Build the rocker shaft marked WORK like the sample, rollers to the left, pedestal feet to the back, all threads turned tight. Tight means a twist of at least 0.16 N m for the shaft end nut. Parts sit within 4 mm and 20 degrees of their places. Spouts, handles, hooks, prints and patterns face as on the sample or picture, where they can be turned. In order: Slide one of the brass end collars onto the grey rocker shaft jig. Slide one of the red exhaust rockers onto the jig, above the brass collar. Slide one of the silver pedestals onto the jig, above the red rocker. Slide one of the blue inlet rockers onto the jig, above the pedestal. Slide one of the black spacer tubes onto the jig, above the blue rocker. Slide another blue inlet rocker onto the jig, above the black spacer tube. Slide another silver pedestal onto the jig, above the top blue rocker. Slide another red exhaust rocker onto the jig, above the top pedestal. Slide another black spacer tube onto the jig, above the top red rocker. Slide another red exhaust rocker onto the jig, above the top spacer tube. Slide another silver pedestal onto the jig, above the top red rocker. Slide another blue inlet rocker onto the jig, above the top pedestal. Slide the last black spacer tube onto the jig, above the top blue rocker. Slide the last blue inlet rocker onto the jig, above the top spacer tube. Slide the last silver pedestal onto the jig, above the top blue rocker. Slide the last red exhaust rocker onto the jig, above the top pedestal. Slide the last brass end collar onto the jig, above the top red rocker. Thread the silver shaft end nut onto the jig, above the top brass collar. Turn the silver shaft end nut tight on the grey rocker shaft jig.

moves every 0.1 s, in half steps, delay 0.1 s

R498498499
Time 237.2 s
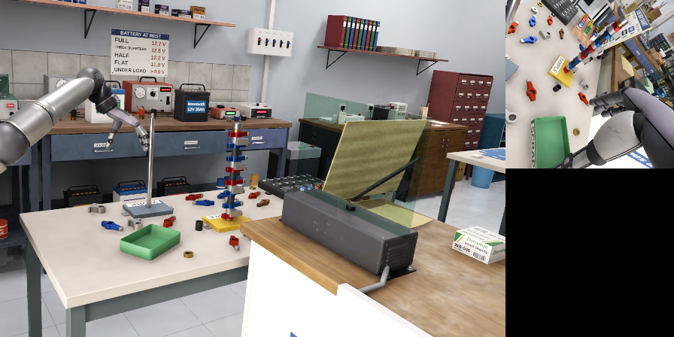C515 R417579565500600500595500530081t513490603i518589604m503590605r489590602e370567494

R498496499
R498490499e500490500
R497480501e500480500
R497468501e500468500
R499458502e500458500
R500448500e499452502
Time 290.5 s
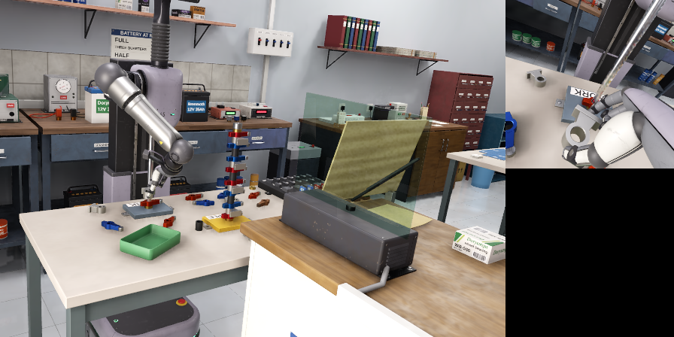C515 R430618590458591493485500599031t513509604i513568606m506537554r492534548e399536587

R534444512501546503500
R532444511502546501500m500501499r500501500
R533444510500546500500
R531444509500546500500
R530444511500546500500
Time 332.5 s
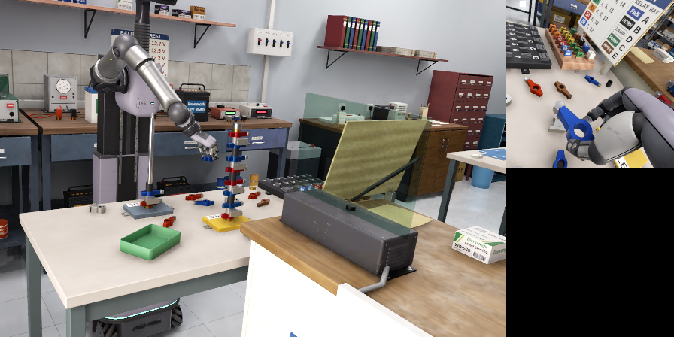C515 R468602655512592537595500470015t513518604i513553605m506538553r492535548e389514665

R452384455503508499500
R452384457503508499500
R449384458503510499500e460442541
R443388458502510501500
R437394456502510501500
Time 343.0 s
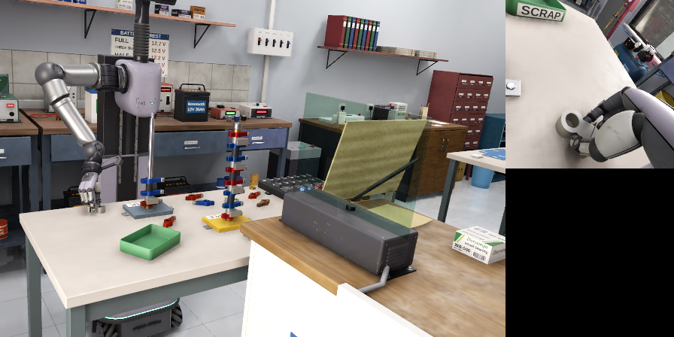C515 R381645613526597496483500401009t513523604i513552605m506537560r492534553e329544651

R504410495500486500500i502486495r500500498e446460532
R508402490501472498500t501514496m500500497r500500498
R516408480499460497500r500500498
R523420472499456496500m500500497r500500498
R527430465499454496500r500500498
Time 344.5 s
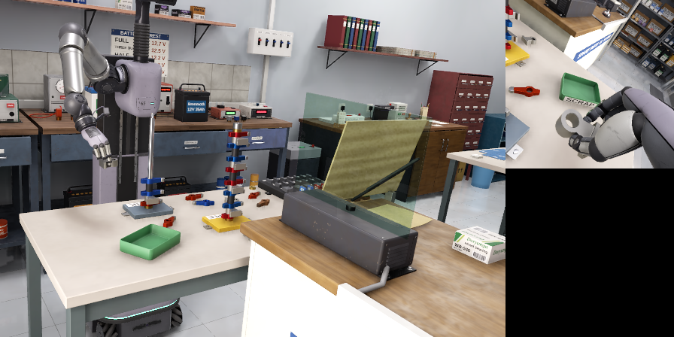C515 R395599597525595519562500421009t513523604i513551605m506538553r492536547e347510658

R524422509497454503500
R520422516497454503500e524482511
R519422519495452502500
R518422526495452502500
R518422534497454501500
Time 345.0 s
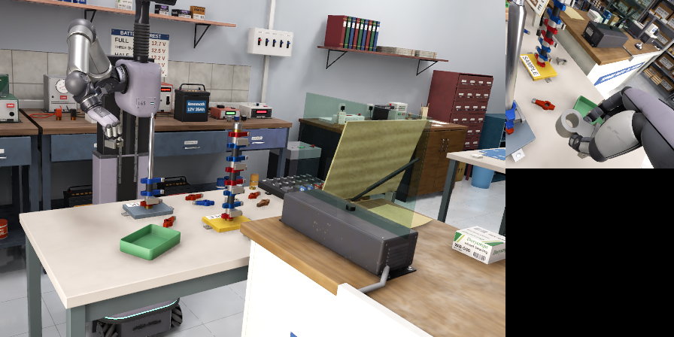C515 R400583598514596524585500448009t513523604i513551605m506538553r492536547e354506660

R520410545497464501500
R527398556500474500500
R542396566500486500500
R556406569
R570436559
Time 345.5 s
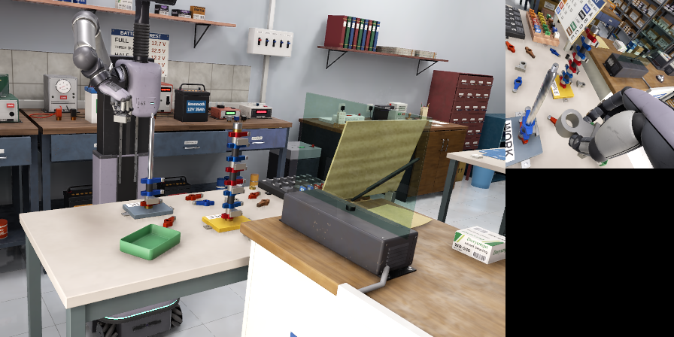C515 R405563608508597525596500471009t513523604i513551605m506538553r492536547e355498667

R575466546e540476531
R571494532
R560508524
R537510515
R518504509
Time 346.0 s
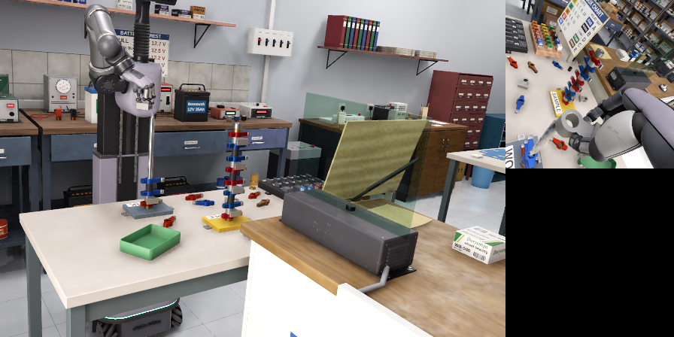C515 R420556617507597525596500471009t513523604i513551605m506538553r492536547e362493674

hold
hold
hold
R503504503
R504510506
R504518506
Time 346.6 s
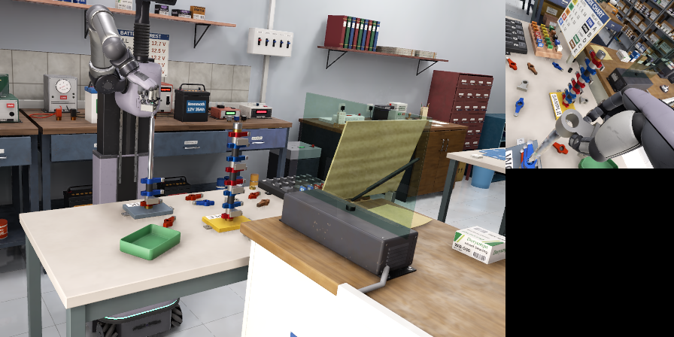C515 R422557618508597525596500471009t513523604i513551605m506538553r492536547e363493674

R502524505
R501530503
R501532503
R501536503
R501542503500498500500
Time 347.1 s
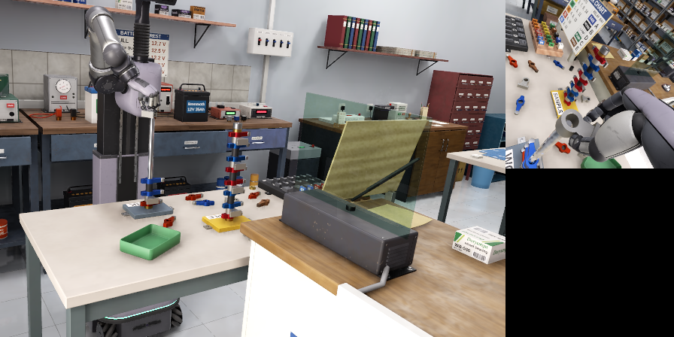C515 R422563618508597525596500471009t513523604i513551605m506538553r492536547e363494672

R501560503500496500500
R501582503500492500500
R501606503497492501500
R504622501497490501500
R504632501500490500500e511568446
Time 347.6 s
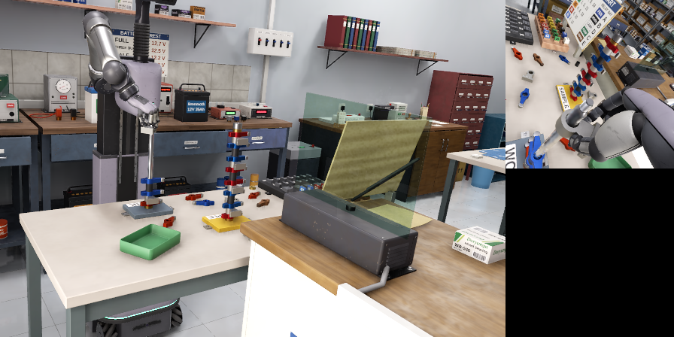C515 R422578618507597525597500475009t513523604i513551605m506538553r492536547e363500666

R504632501500490500500e513576447
R501618503500492500500e512572455
R501600503498494499500
R501578503498496499500
R501560503
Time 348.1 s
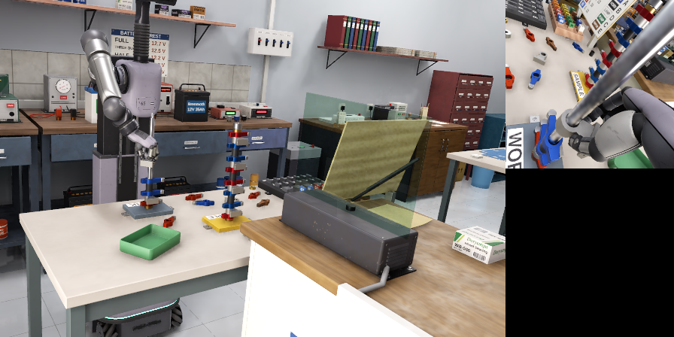C515 R423604618505597526598500481009t513523604i513551605m506538553r492536547e365515655

R501544503500498500500
R499532502
R499518502
hold
hold
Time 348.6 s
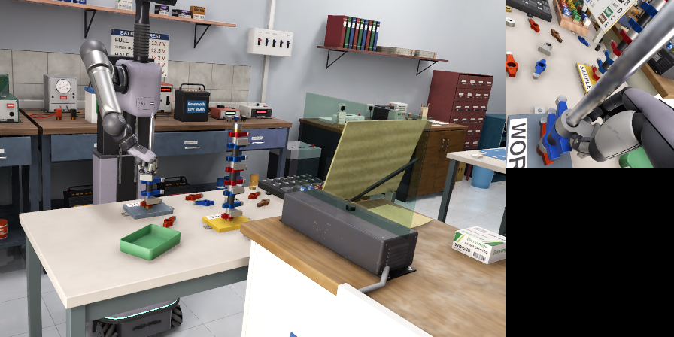C515 R423615618504597526599500483009t514523604i513551605m506538553r492536547e366522652

hold
R501500503
Rt501511497i501490497
R501498503t500504499i500497499
Rt500499500i500501500
R501496503t500498500i500502500
Rt500497500i500503500
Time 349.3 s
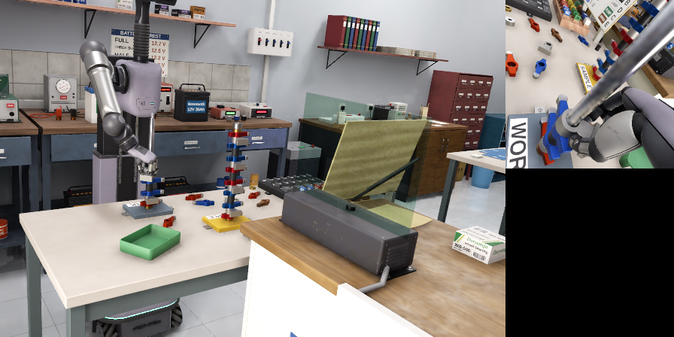C515 R423615618504597526599500483011t513522604i513553605m506538553r492536547e366523652

R501494503t500496500i500504500
R502494501t500488500i500513500m500499504r500499504
R508496494507500498500t500483500i500520500m500500505r500498505
R515500488514500497500t500486500m500500505r500498507
R523502483520500497500t499492500m499500505
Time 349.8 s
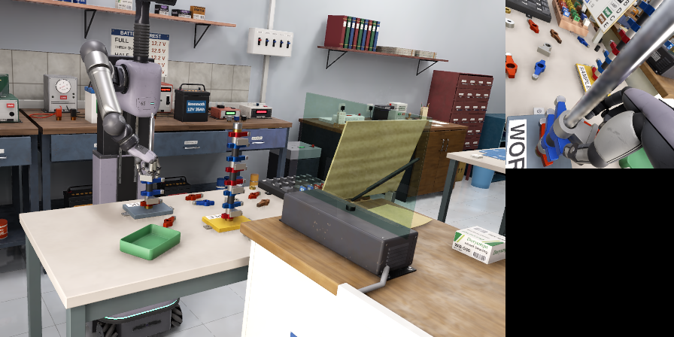C515 R423614617505596528599500483032t513509605i513569606m506537556r492534551e366523652

R526500482522500497500m499499504r500500504
R529500485520500497500m500499504
R529498489518500496500
R528498493
R522498497
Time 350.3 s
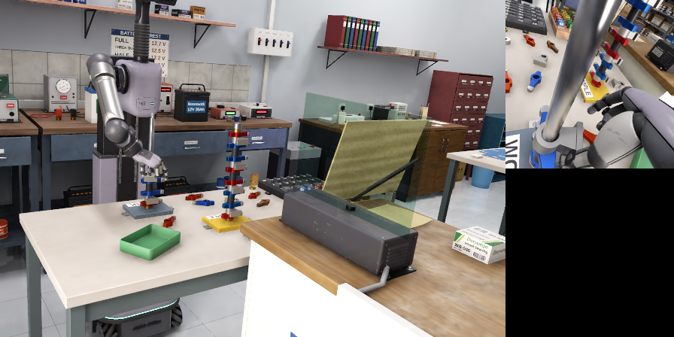C515 R429614614507591542599500483040t512503605i513575605m505536562r492534555e372532650

R515498501
R508498503500500500500
hold
hold
hold
hold
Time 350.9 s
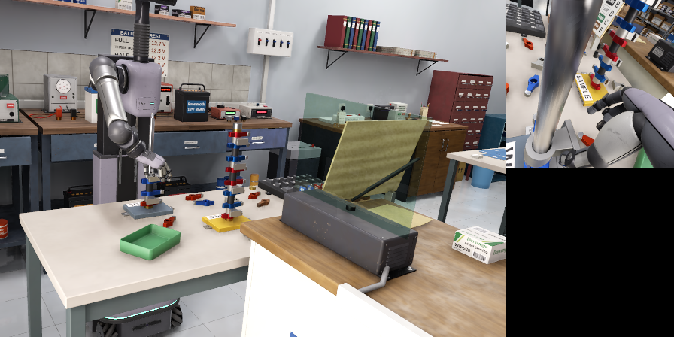C515 R432614614507590543599500483040t512503605i513575605m506536562r492534555e374535650

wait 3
R495480502
R489462500
R482448485
R470448470
R440458472
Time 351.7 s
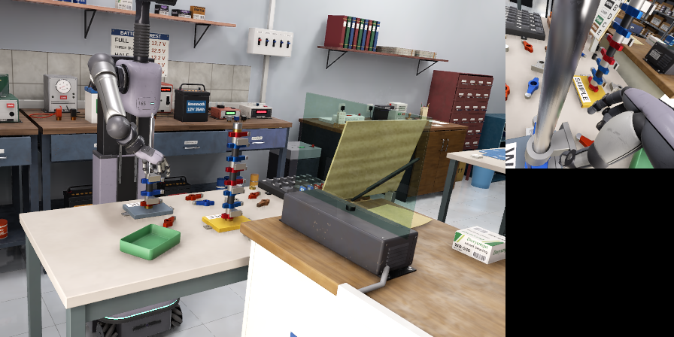C515 R430610613508590543599500483040t512503605i513575605m506536562r492534555e373532650

R411470487
R390490516e431452503
R388506545500502500500
R397520569500506500500
R408530586499512502500
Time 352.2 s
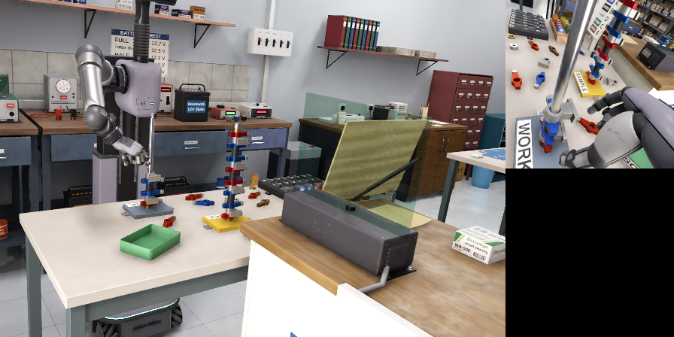C515 R412605612508590543598500483040t512503605i513575605m506536562r492534555e361525650

R419536596497518501500
R431540605497522501500
R449544613497522501500
R471548617499524502500e415500523
R511548612499524502500e430522511
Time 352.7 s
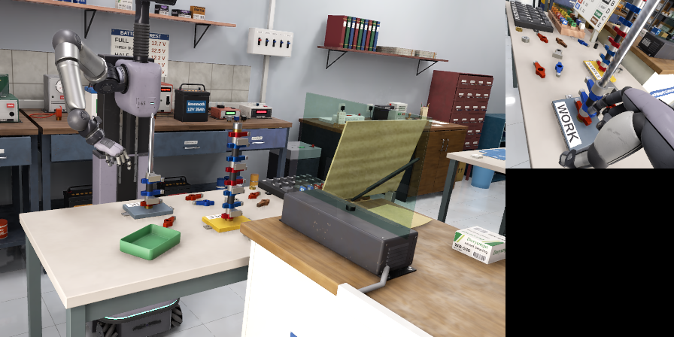C515 R395613631513591540595500469040t512503605i513575605m506536562r492534555e340516656

R548544602499524502500
R583536583497524501500
R602528564497524501500
R615522548497524503500
R619518536497526503500
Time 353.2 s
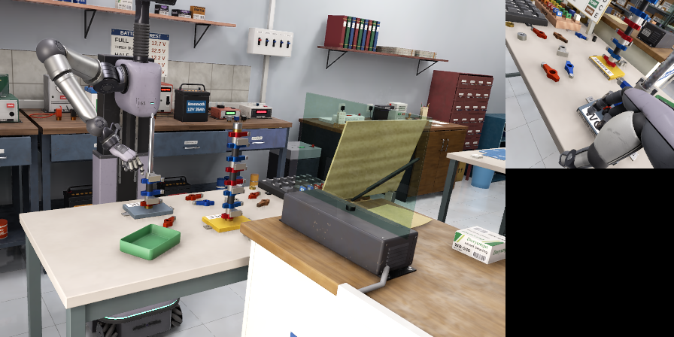C515 R405622652519591536588500453040t512503605i513575605m506536562r492534555e328527655

R622516527497526503500
R625518524497528501500
R627520526498528499500
R623524531499526497500
R606528532499522497500
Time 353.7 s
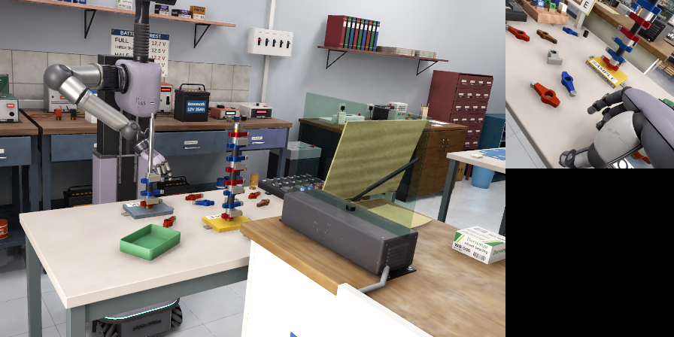C515 R431627658522593530578502437040t512503605i513575605m506536562r492534555e340546648

R587530531498516499500e591552496
R563532531498510499500
R545532529498506499500
R526522522
hold
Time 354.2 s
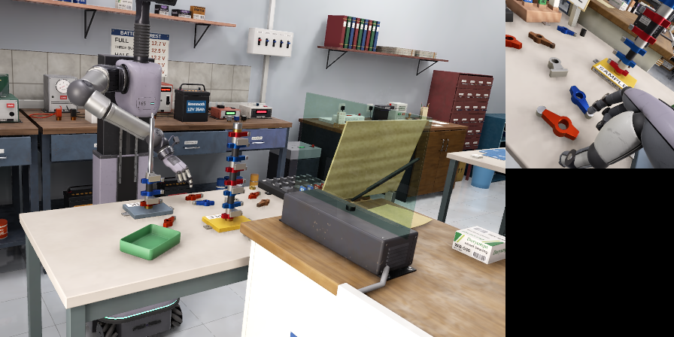C515 R448633664526593527570501429040t512503605i513575605m506536562r492534555e358557646

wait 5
R500500500
hold
hold
hold
R518516498t500503500i500495500
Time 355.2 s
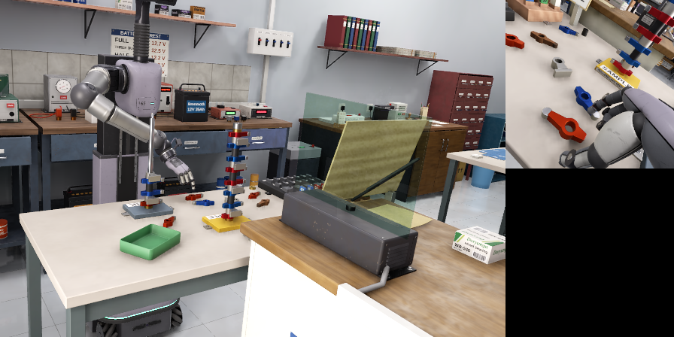C515 R450635665527593526570500428040t512503605i513575605m506536562r492534555e360558647

R533530497500498500500t500504500
R536542496t500504500i500495500
R524544498t500504500i500495500
R511538500t500503500i500495500
R504532501t500503500i500495500
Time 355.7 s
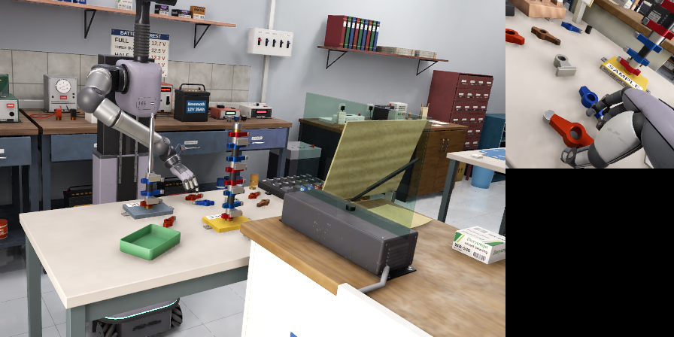C515 R455641664526593527571500429033t512507605i513569605m506536562r492534555e365562648

R502520501t501504500i500495500
Rt501504500i500495500
Rt500504500i500495500
Rt500504500i500495500
Rt500504500i500495500
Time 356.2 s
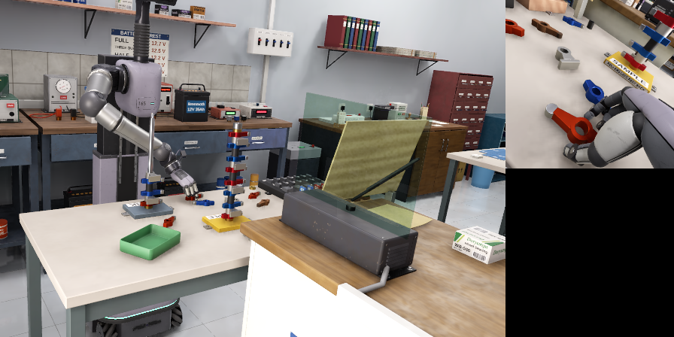C515 R455646664526593527571500429024t513512605i513562605m506536562r492534555e367565649

Rt500504500i500495500
Rt500505500i500495500
Rt500505500i500495500
Rt500502500i499500500
Rt500505499i500495498
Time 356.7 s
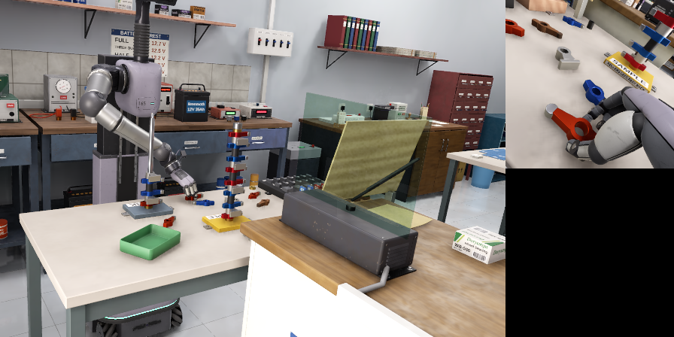C515 R455646664526593527571500429017t513517605i513556606m506536562r492534555e367565649

Rt501510498i502489497m500500498r500500498
R500494500t501514496i503485495m500500497
R494470492r500500497e483482494
R487442476t501515497i502486496m500500497
R474416454m500500497r500500498
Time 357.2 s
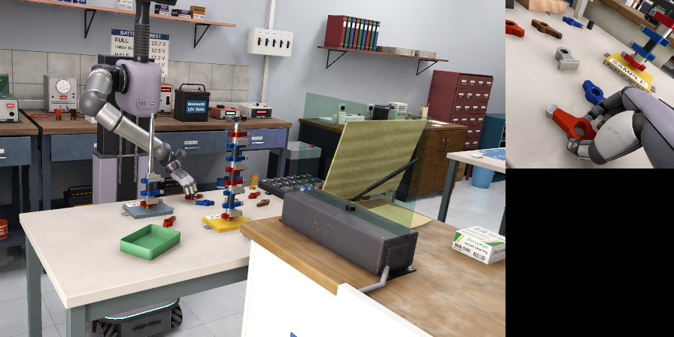C515 R455644664526593527571500429015t513518604i514554605m506537560r492534553e366564649

R465404438501502498500r500500498
R461396431501504498500m500500497r500500498
R463392431503506499500e441416498
R472382443503508499500m500500497r500500498e447412504
R479374457503508499500e454412511
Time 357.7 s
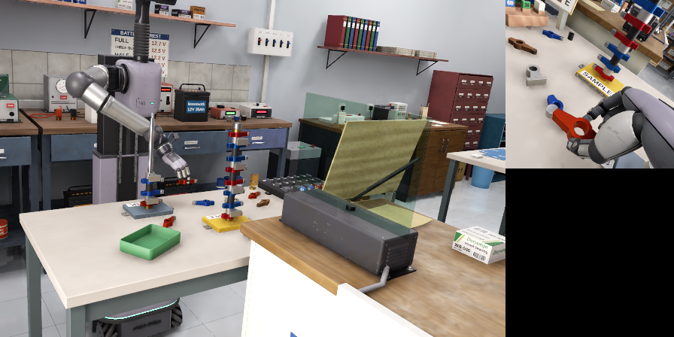C515 R448625651528592526569500428014t513519605i514555605m506537556r492534550e355548646

R486368469501508498500
R490366475501508498500m500501499r500501498
R491364478501508498500
R490364480503508499500e463436525
R488364479503508499500
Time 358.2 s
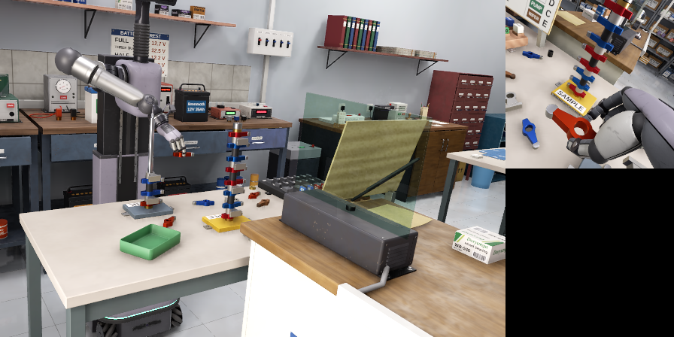C515 R445597643531592525564500423015t513519605i514555605m506537553r492535548e346529650

R483366477503508499500m500500499r500501499
R477370470503506499500
R468374465503506497500
R454388456501506496500
R440408449501506498500
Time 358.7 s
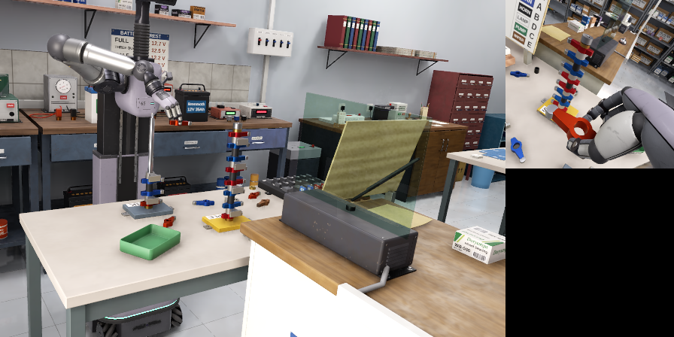C515 R440568636533591525560500420015t513519605i514555605m506538552r492536547e337520655

R430440445
R432470448
R440496455
R451510465
R469510478
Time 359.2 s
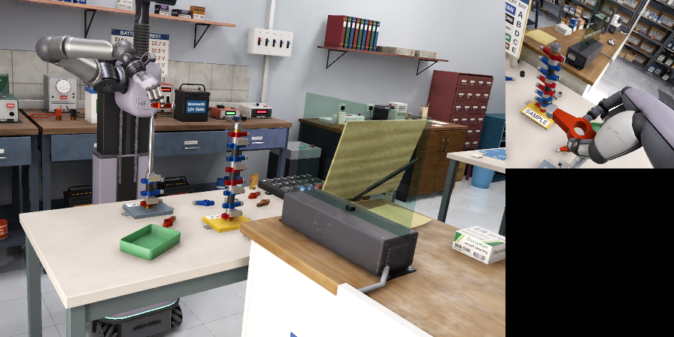C515 R426556625535590525558500419015t513519605i514555605m506537552r492536547e326523658

R486506491
hold
R501500503
hold
hold
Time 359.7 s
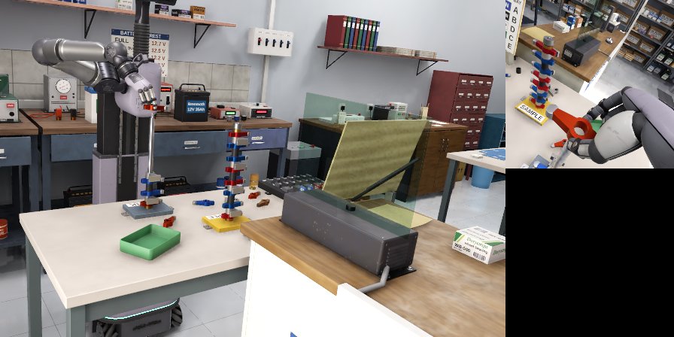C515 R422558622535590525558500419015t513519605i514555605m506537552r492536547e324526658

R501504503
R504508501
R504518501
R504524501
R501528503
R501530503
